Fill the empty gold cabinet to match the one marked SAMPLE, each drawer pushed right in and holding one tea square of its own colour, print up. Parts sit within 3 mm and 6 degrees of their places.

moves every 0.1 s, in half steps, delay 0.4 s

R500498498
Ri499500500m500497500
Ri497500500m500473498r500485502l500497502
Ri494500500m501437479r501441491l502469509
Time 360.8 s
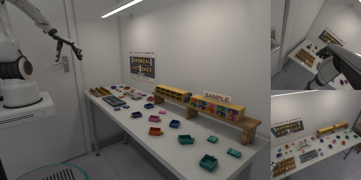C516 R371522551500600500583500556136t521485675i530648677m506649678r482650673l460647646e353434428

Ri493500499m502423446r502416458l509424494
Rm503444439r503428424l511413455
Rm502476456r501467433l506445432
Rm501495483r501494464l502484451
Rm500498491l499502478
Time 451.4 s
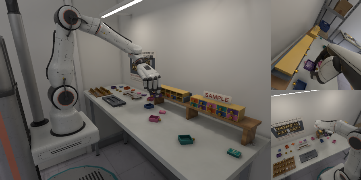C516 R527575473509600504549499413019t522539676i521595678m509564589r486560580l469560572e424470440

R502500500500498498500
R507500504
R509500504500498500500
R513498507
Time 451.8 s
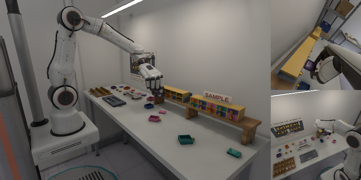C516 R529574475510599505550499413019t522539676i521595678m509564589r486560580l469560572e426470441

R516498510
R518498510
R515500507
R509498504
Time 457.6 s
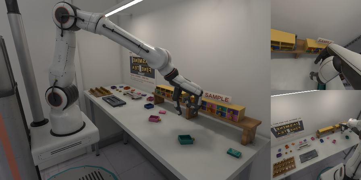C516 R558580415501600505600500495022t521536677i521597678m509562605r486557594l469556584e432471424

R557516412497462497500
R556516416497462497500
R550514425498466498500
R545514430498470498500
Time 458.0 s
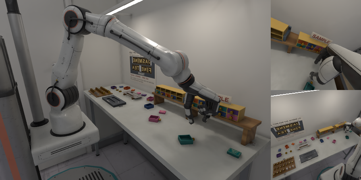C516 R567583400500600503598499519022t521536677i521597678m509562605r486557594l469556584e446477415

R539512437498472498500
R530512449498478498500
R521516462498484498500
R513512480498490498500
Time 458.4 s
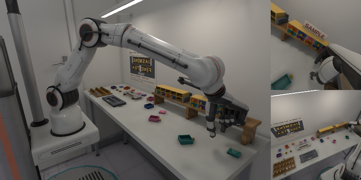C516 R579587381500600502588499547022t521536677i521597678m509562605r486557594l469556584e463491402

R504504491
hold
hold
hold
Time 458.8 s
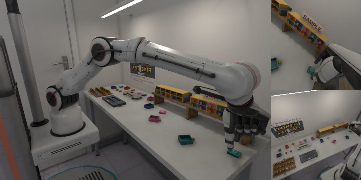C516 R587590370501600501578499562022t521536677i521597678m509562605r486557594l469556584e474507393

hold
hold
R497496503
hold
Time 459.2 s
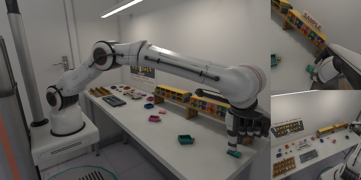C516 R587591368501600500577499563022t521536677i521597678m509562605r486557594l469556584e475509392

hold
hold
R500518502
R499536504502502500500
R499538504
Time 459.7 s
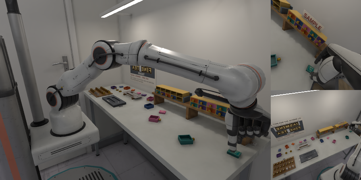C516 R587591369502600500577499563022t521536677i521597678m509562605r486557594l469556584e474509392

R498524500
R498510500
hold
hold
Rt500505500i500494500
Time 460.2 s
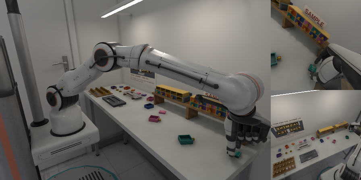C516 R587597369501600501578499563022t521536677i521597678m509562605r486557594l469556584e475510392

R498502502i501489500
Rt500506500i500495500
Rt500505500i500494500
Rt500501500i500498500
Rt501505499i501494499m500500498r500501498l501500499
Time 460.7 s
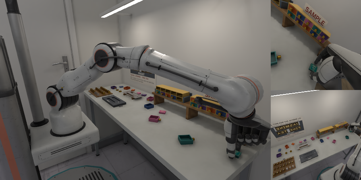C516 R587598369501600501578499562021t521537677i521597678m509562605r486557594l469556584e476511391

R500504502t501507498i501492498m500499495r500500496l501501496
Ri501493498r500500496
Rt501509498i501493498m500500495r500500496l501501496
Rm500500495r500500496l501501497
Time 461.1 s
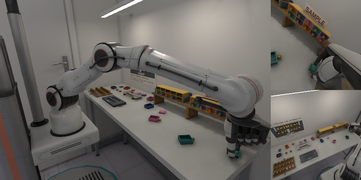C516 R587598369501600501578499562014t521540677i522589679m509562605r486557594l469556584e475511392

Rr500500496l500501497
Rm500500496r500501496l500501497
Rm500500496r500501496l500501497
R498496502500498500500
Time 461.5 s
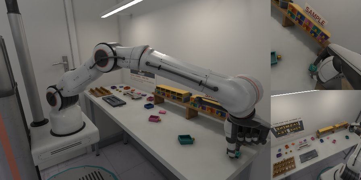C516 R587598369501600501578499563013t521540677i522587678m509561600r486557590l470557580e476511392

R495482503m500501496r499501497l500501497
R478468514500486498500
R452462530500468498500m499502498r499502498
R426470545500448500500
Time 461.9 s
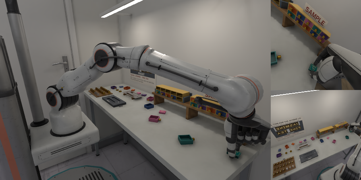C516 R587598369501600501578499563013t521540677i522587678m510562595r486558585l470558576e476511392

R402480560500432502500
R392488568502424502500
R392492570501424504500
R409496559501434506500
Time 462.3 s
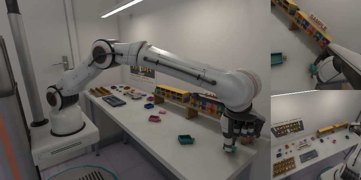C516 R583593372502600501570498572013t522541677i522588678m510563591r486559582l469559573e473507393

R435498543503454507500
R462498522503474507500
R483500511
hold
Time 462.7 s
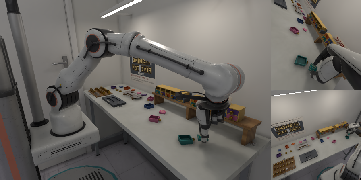C516 R561591386504600500523499597014t522541677i522588678m509564591r485560581l469559573e468497398

hold
R498498502501500504500
R498498502
hold
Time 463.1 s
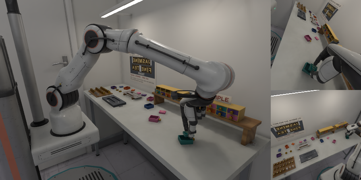C516 R552590392502600501500499600014t522541677i522588678m509564591r485560581l469559573e466495400

hold
R490502500500498498500
R482506498
R482508498500500498500
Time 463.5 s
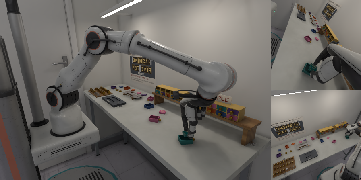C516 R551590392500600502500498600014t522541677i522588678m509564591r485560581l469559573e467496400

R490508500
R496508501
R498506502t500506499i500494499r500501499
R496504501t500502500i500498500
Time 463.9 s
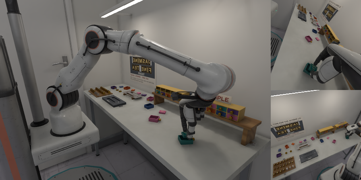C516 R550591392501600502499498600014t522541677i522588678m509564591r485560581l469559573e466495400

Rt500499500i500501500r500499500
Rt500498500r500499500
Rt500498500i500502500
R498496502t500498500i499502500
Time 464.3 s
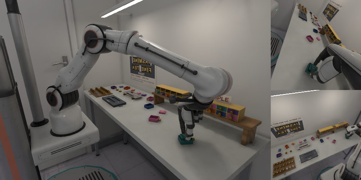C516 R549593392501600502499498600014t522541677i522588678m509564591r485560581l469559573e466495400

Rt500495500i499507500m500499502r500500502l500499502
Rt500490500i499512500m500497505r500497504l500500504
Rt500493500m500499505r500498508l501497507
Rt500497500m500500511r500499507l500499505
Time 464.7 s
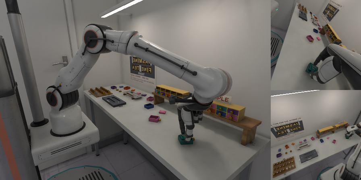C516 R548594392501600502499498600017t521539677i522590678m509564591r486559581l469559573e466495400

Rr500499505l501497505
Rm500500507r500500503l501498504
R508498500498500508500m500500503r500500503l501499504
R520500501498500520500m500500502
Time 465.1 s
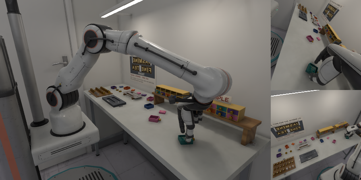C516 R548594392501600502499498600029t521530677i521601679m509561595r486557585l469558577e466495400

R529510500498498526500r500501502
R529516498496498528500
R519518498498498520500r500500501
R508516502
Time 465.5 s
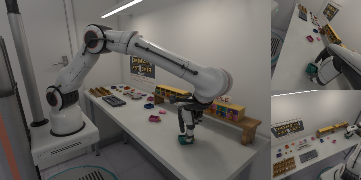C516 R549593392499600502499498600030t521531677i521603679m509562604r486557591l470555583e467496400

R500508500500500502500
hold
hold
Rt500504500i500494500
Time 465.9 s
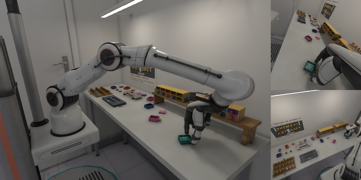C516 R554596391480598500498499600030t521531677i521603679m509562605r486557593l470556584e479512398

Rt500510500i500489500
Rt500502499i500496499
Rt501507499i501492498m500500499r500500499l501500499
Rt501513497i502487496m500500496r500500496l501500496
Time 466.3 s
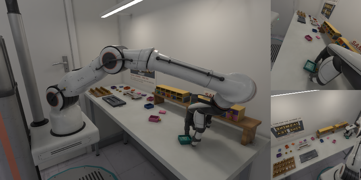C516 R554597391479598500498500600030t521531677i521603679m509562605r486557594l470556584e480513398

Rt501520496i502482496
Rm500500495r500500496l501501496
Rm500500495r500500496l501501496
Rt502517496r500500496
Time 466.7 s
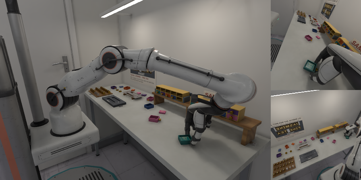C516 R554597391479598500498500600021t521536676i522595678m509562605r486557593l470556584e480513398

Rm500500496r500501496l500501497
Rm500500496r500501496l500501497
hold
R498486502m500500496r499501496l500501497
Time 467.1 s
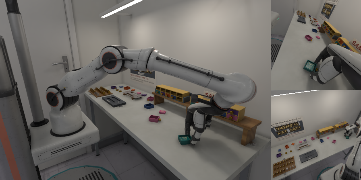C516 R554597391479598500498500600019t521538677i522594678m509562598r486557587l470557578e480513397

R497472503500504500500
R495458515500518500500m500501497r499502498l500501498
R490454526500532500500
R488458536500546500500m500502498r500502499l500501499
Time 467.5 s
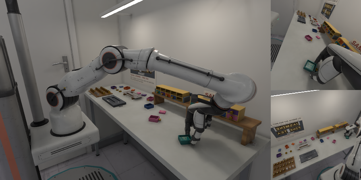C516 R554597391479598500498500600019t521538677i522594678m509562594r486558583l470558575e480513397

R486466544500556500500
R483468549500562498500r500502499
R482466551501566496500
R479462555501568496500
